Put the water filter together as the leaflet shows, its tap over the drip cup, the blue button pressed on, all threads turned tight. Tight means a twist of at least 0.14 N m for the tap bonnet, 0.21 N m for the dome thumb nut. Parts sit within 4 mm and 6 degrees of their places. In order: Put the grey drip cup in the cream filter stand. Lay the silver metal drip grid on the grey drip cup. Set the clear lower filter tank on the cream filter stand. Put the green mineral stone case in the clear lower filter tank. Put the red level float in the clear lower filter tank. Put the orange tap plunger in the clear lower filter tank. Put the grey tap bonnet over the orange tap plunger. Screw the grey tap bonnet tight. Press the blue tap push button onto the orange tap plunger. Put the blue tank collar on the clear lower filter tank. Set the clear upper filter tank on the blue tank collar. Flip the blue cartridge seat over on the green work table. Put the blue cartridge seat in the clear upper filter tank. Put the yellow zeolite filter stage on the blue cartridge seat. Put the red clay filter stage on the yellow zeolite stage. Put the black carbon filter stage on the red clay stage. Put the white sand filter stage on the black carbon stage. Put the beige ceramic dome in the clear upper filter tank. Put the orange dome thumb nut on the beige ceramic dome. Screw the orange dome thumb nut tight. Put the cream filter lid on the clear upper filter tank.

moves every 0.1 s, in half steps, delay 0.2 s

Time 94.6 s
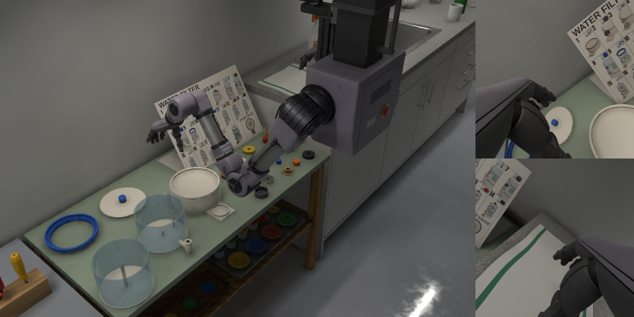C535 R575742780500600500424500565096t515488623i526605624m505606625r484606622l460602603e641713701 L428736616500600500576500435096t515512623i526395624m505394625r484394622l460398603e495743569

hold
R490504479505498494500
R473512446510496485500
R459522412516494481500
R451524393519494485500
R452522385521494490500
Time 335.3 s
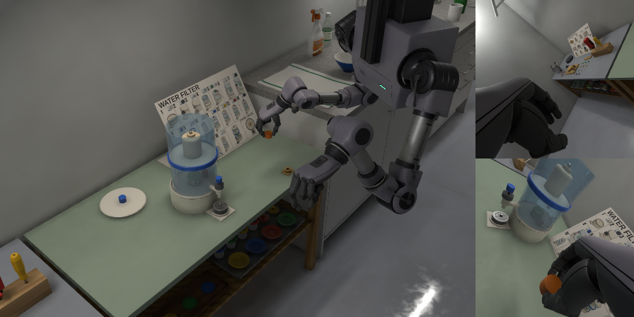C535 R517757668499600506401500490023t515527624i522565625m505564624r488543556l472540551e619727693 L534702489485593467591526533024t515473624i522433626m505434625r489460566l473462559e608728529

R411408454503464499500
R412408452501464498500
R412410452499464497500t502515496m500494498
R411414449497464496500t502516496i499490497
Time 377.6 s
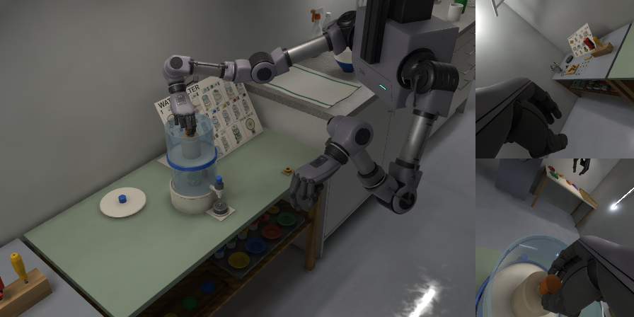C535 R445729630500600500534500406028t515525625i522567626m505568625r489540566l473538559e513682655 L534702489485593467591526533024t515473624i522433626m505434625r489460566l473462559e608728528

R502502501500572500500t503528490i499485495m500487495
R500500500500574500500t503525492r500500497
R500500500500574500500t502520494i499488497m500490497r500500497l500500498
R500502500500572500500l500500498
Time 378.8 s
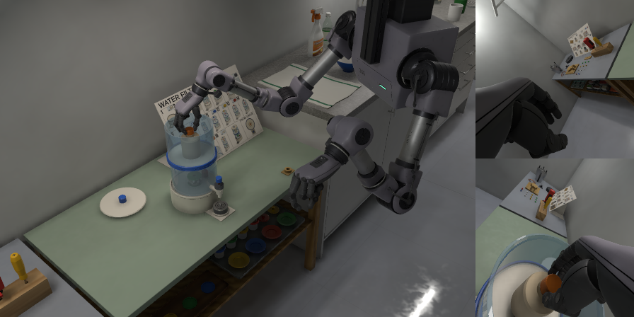C535 R445729630500600499410500457024t515527624i522566625m505567625r488541557l473539552e537716653 L534702489485593467591526533024t515473624i522433626m505434625r489460566l473462559e608728528

R502502501500572500500m500496498
R503502499501572498500
R501502498501574498500t501510498
R501502498503574499500t502514496i499492498m500493498
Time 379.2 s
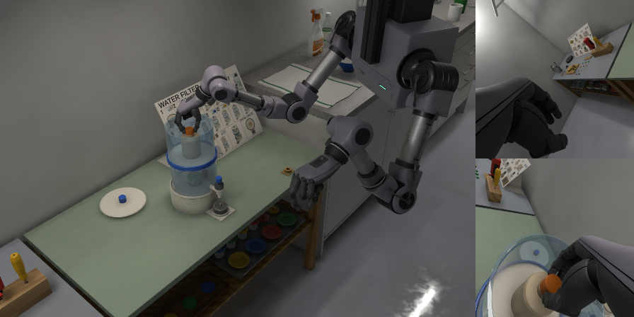C535 R445729630499600499400500508025t515527624i522566625m505567625r488543556l472540551e541716642 L534702489485593467591526533024t515473624i522433626m505434625r489460566l473462559e608728529

R500502500503574499500t503516496i499490498m500492498
R500502500501572498500t504517495
R500502500500574500500
R503502499500572500500t505515496i499492497
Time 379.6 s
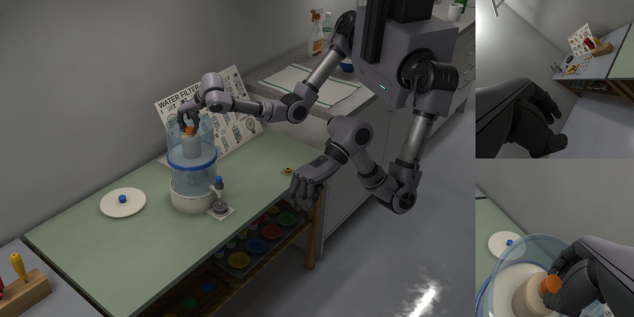C535 R445729630500600500417500556024t513527624i522566625m505567625r488543556l472540551e540711633 L534702489485593467591526533024t515473624i522433626m505434625r489460566l473462559e608728529

R500500500500488500500t506514497i499493498m500493498
Rt507514497
hold
Rt500514496m500495498
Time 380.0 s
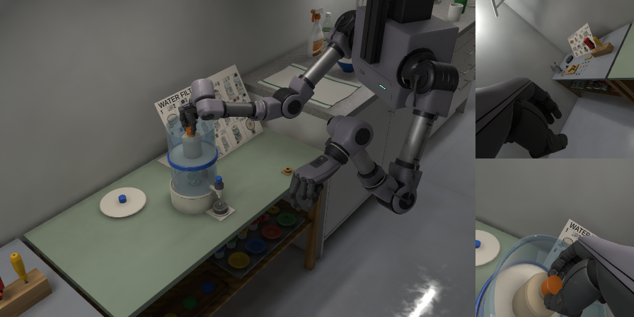C535 R445729629500600500439500579024t513527624i522565625m505566625r488543556l472540551e536706630 L534702489485593467591526533024t515473624i522433626m505434625r489460566l473462559e608728529

hold
R500500500500502500500t500518495i499491498m500494498r500500501l500500501
R500504500500512500500t502528490i499486495m500489495
R502504501500524500500t502529489i499485495m500488495
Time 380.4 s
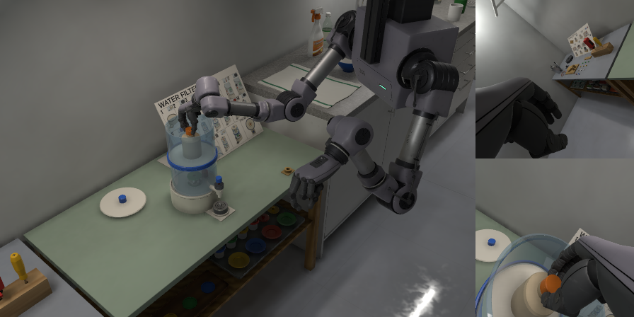C535 R445729630500600500431500572024t516527624i522565625m505565625r488543556l472540551e537708631 L534702489485593467591526533024t515473624i522433626m505434625r489460566l473462559e608728528

R504506502498530499500t503531488i499485495m500487495
R504506502498532499500t505535486i499483494m500485494
R504508502501532498500t507538483i498481493m500482492r500500499l500500499
R504508502501530498500t508540481m500481491
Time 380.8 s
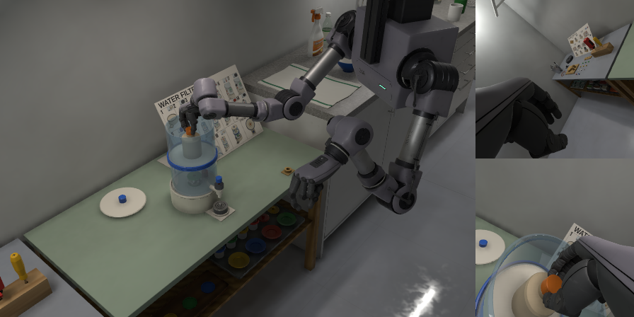C535 R445729629499600500441500581023t513528624i522564625m505566625r488543556l472540551e536705630 L534702489485593467591526533024t515473624i522433626m505434625r489460566l473462559e608728528

R502508501499520497500
R504508502t511539482
hold
hold
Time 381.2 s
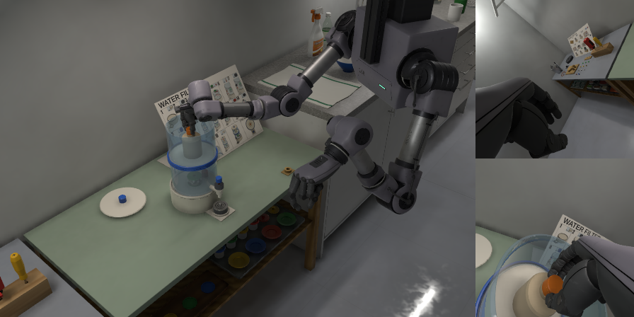C535 R445730630499600500457500590022t510528624i522563625m505567625r488543556l472540551e532701629 L534702489485593467591526533024t515473624i522433626m505434625r489460566l473462559e608728528

R504508500500504500500
R504508500500512500500t512540481
R504510502498520499500
R504510502499522497500
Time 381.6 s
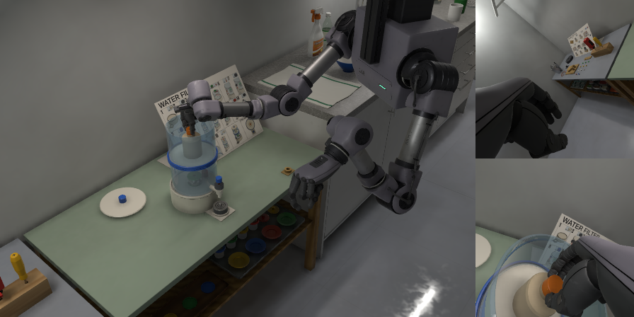C535 R445730630499600500459499591022t510528624i522563625m505567625r488543555l472540551e532701629 L534702489485593467591526533024t515473624i522433626m505434625r489460566l473462559e608728528

R504508502499516497500
Rt514540481
R506510501500504500500
hold
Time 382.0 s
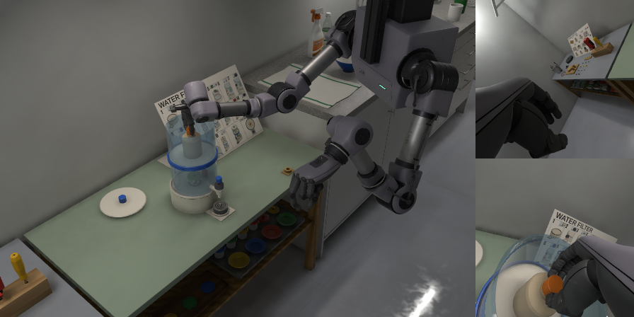C535 R445730630500600500470500595022t510528624i522563625m505567625r488543555l472540551e530698628 L534702489485593467591526533024t515473624i522433626m505434625r489460566l473462559e608728528

R504508500
R502506501t508522493i499490497m500489496 L500506504507508495500t500503500i500497500m500497500
R500500500t499500500i500499500m500499500 L498516513519520485500t500506500i501494500m500493500
R501498498t500499500i500501500m500501500 L499526520529530478500t500509500i501491500m500490500
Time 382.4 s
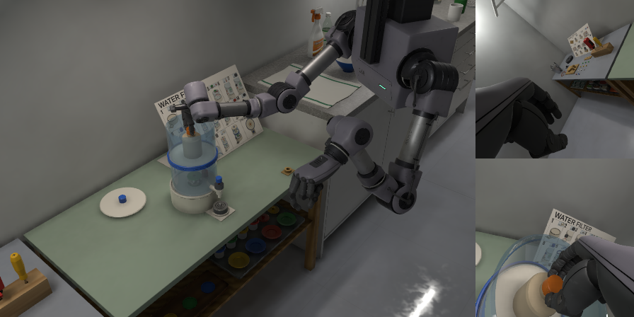C535 R445730630499600501470499596022t511528624i522564625m505567625r488543555l472540551e530698628 L534702489485593467591526533024t515473624i522433626m505434625r489460566l473462559e608728528

R501498498 L499534529536534478500t500511500i501490500m500489500
R501498498498502499500t501500500i500501500 L504536529535530479500i501492500
R500498500i500501500m500500499 L505534522528524485500
R500496500t501496500i500504500m500504500r500500501 L503526513517514493500
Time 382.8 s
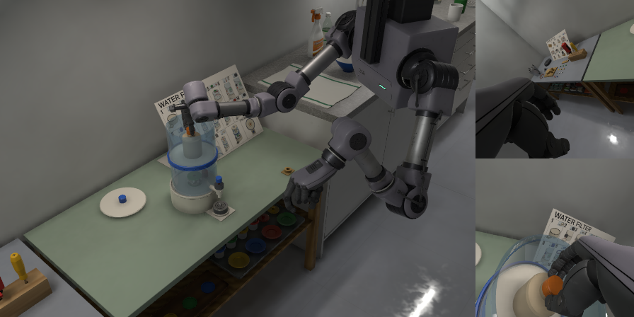C535 R445729630499600500471499596026t510526624i522565625m505569625r488543555l472540551e529697628 L534707494493599486598509519043t515482625i523424626m505424625r489460566l473462559e613723515

R502492501t503493500i501508500m500507500r500498505l500499504 L501514507510506498500
R500480500t504494500i501508500m500507500r500497506l501497505
R500462500t503498500i500504500m500502500r500498507l501498506 L500500500
R500452500500498500500i500500499m500499500r500499505l500499505
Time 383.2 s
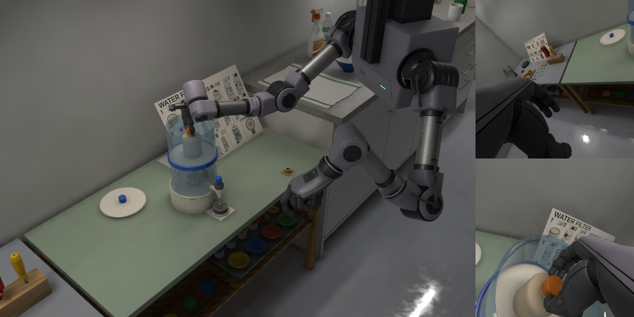C535 R445728630500600500472500596034t511522624i523570625m505573625r488542557l472540551e529696628 L535712498500600500600500508051t515486625i523420626m505420625r489460566l473462559e618719508

R503456504498494499500t501501500i500499500m500497500r500500504
R509466513496480496500i500499500l500500502
R522476529490462493500l500500501
R536482545487446494500r500500501
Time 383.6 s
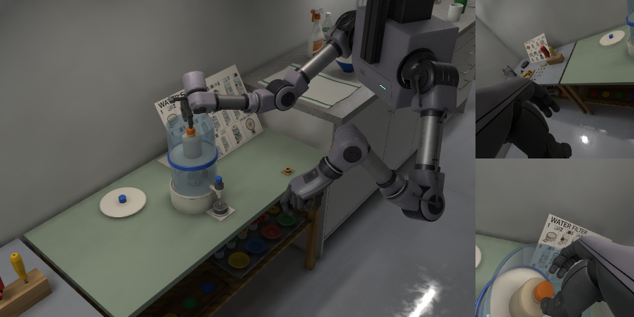C535 R445720630500600499470501595039t514520624i523573625m505575625r489540565l473538558e528695628 L535712498500600500600500508051t515486625i523420626m505420625r489460566l473462559e619718508

R548484555489436499500
R558486558493432505500
R565488562496432512500
R569498559502434514500
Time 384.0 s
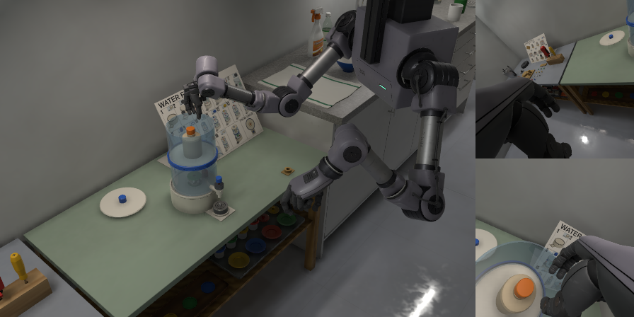C535 R452716637504600493440509579038t515520624i523573625m505573625r489540566l473538559e534706635 L535712498500600500600500508051t515486625i523420626m505420625r489460566l473462559e619718508

R573510556507434517500
R572522549513434515500
R569532541518436513500
R561538535522436513500
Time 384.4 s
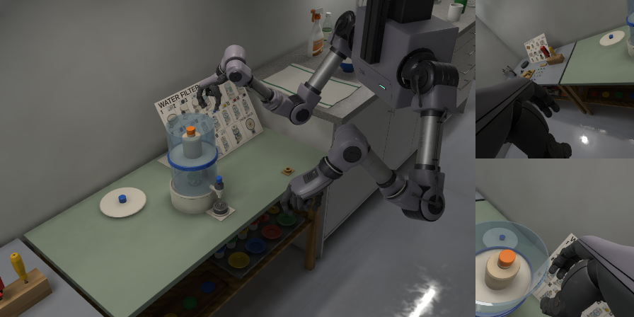C535 R465716649498600494409501542038t515520624i523573625m505573625r489540566l473538559e547722649 L535712498500600500600500508051t515486625i523420626m505420625r489460566l473462559e619718508

R556540528526440515500
R551540523528442516500
R547538519527448513500
R536536513521458511500
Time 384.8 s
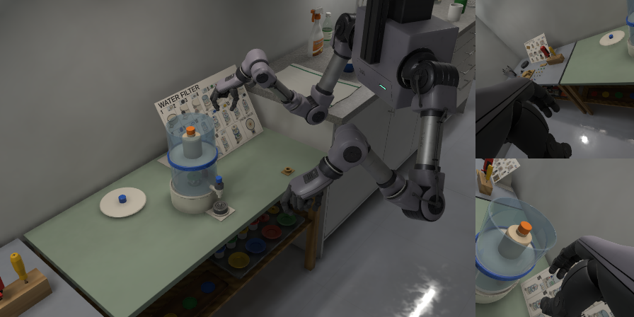C535 R478723657487599507401488497038t515520624i523573625m505573625r489540566l473538559e566733668 L535712498500600500600500508051t515486625i523420626m505420625r489460566l473462559e619718508

R525536508513470509500
R514528503508482506500
R506516501
R500504500
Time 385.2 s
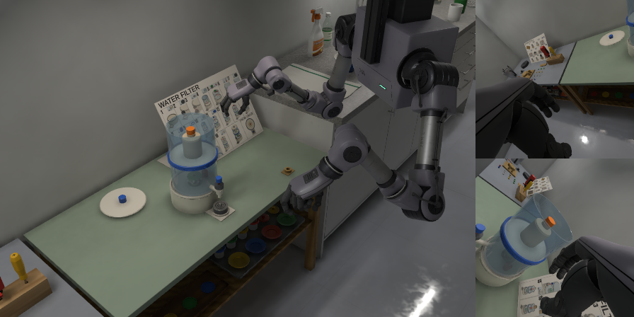C535 R486730660475595517408482465038t515520624i523573625m505573625r489540566l473538559e582734682 L535712498500600500600500508051t515486625i523420626m505420625r489460566l473462559e619718508

hold
hold
hold
hold
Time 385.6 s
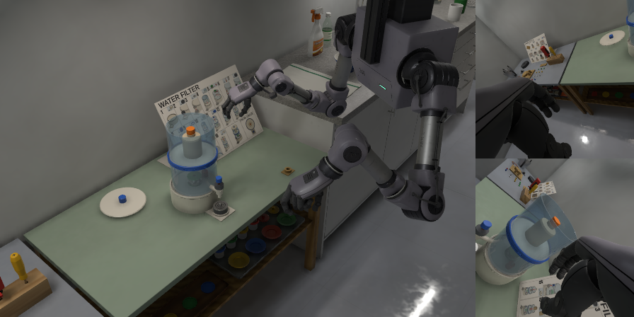C535 R486732661473595518410482462038t515520624i523573625m505573625r489540566l473538559e584734684 L535712498500600500600500508051t515486625i523420626m505420625r489460566l473462559e619718508

B501501496
B504502489
B508504481
B511505473
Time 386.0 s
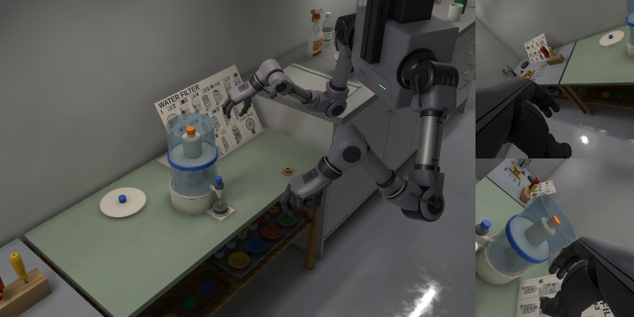C535 R487732661474595518409482462038t515520624i523573625m505573625r489540566l473538559e584734684 L534712498500600500600500508051t515486625i523420626m505420625r489460566l473462559e619718508

B514507464
B516508457
B519509450
B522510443
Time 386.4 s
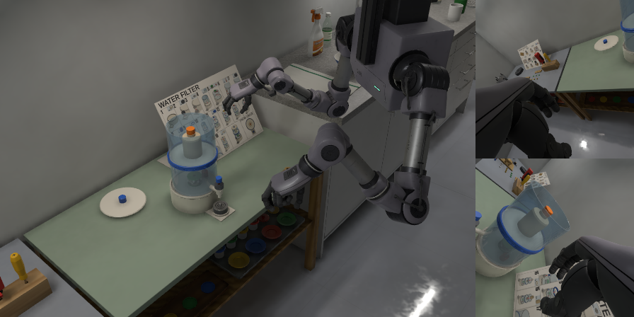C535 R487732669475595520406482470038t515520624i523573625m505573625r489540566l473538559e586734683 L521712502500600500600500499051t515486625i523420626m505420625r489460566l473462559e607718505

B525512436
B527513432
B529513426
B531513422
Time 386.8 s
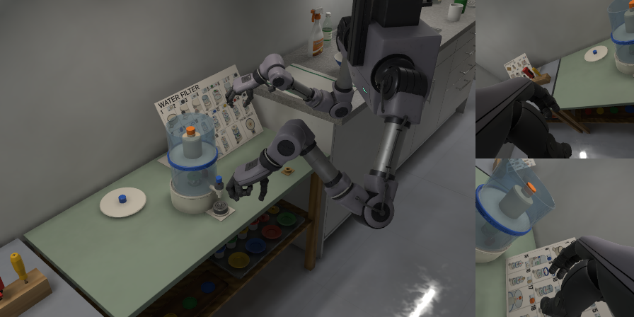C535 R490732683479595524403482486038t515520624i523573625m505573625r489540566l473538559e590734681 L496712513500600500598500483051t515486625i523420626m505420625r489460566l473462559e583718502

B532514419
B533515415
B534515413
B534515414
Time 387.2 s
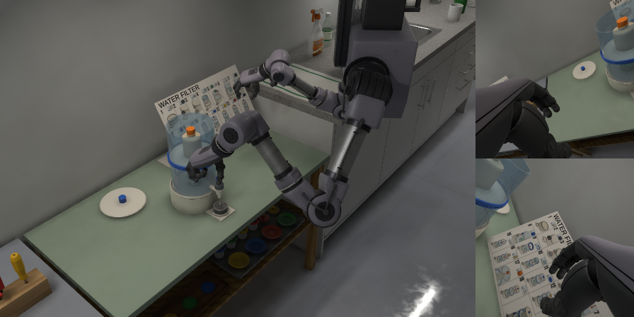C535 R498732702485595528402482508038t515520624i523573625m505573625r489540566l473538559e595734677 L465712535500600500592500461051t515486625i523420626m505420625r489460566l473462559e549718504

B534515414
B534515412
B534515413
B533514415
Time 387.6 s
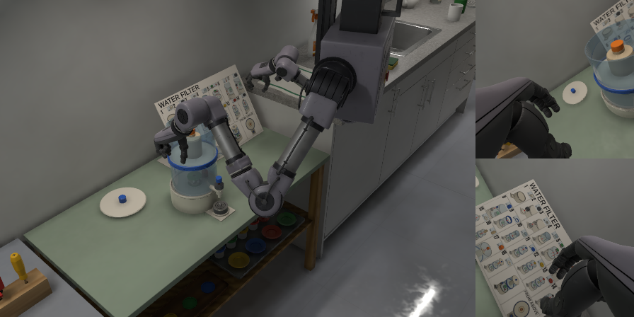C535 R512732719492595531407482532038t515520624i523573625m505573625r489540566l473538559e599734671 L438712566500600500579500439051t515486625i523420626m505420625r489460566l473462559e512718515

B532514419
B531514420
B530513425
B527512432
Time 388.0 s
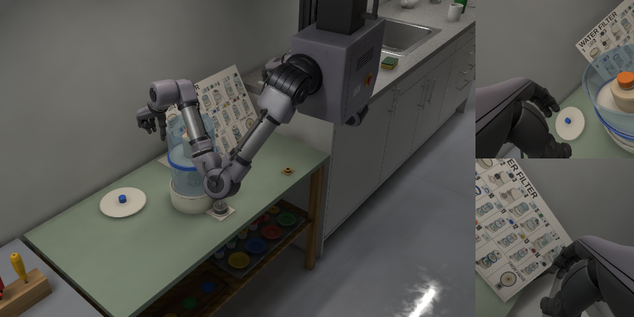C535 R529732732500595532418482554038t515520624i523573625m505573625r489540566l473538559e602734665 L421712601500600500562500422051t515486625i523420626m505420625r489460566l473462559e479718535

L502502501500500500500 B525512435
B522511442
B520509448
B518508455
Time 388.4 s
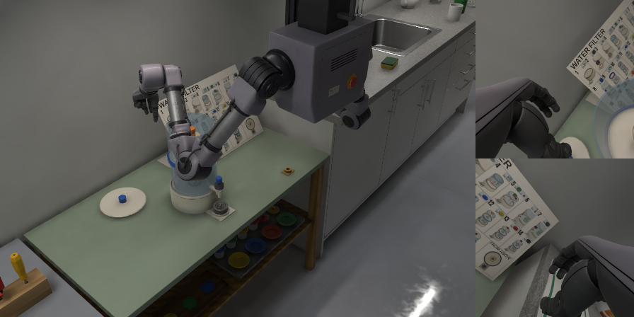C535 R544732740506595531430482569038t515520624i523573625m505573625r489540566l473538559e603734659 L412712632500600500546500411051t515486625i523420626m505420625r489460566l473462559e456719557

B515507462
L501500498 B511506470
B508504478
B505503487
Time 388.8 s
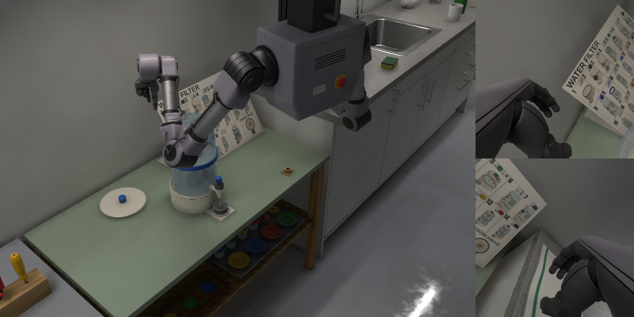C535 R554732743510595530439482577038t515520624i523573625m505573625r489540566l473538559e603734656 L410712653500600500535500406051t515486625i523420626m505420625r489460566l473462559e444719574

hold
hold
hold
hold
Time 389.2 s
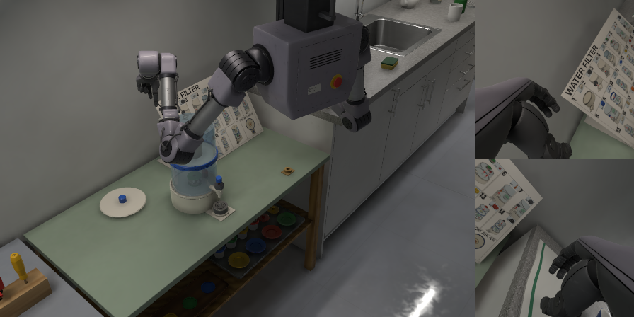C535 R557732744511595530441482579038t515520624i523573625m505573625r489540566l473538559e603734654 L410712658500600500532500405051t515486625i523420626m505420625r489460566l473462559e440719579

hold
hold
L496506500
L480530499499500497500
L460560496496498494500
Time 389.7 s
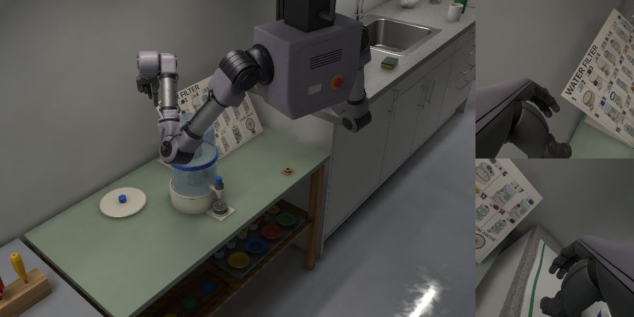C535 R557732744511595530441482579038t515520624i523573625m505573625r489540566l473538559e603734654 L410712658500600500532500405051t515486625i523420626m505420625r489460566l473462559e440719579

L445586490495496493500
L436600484496494494500
L437604478498492495500
L441602471497492496500
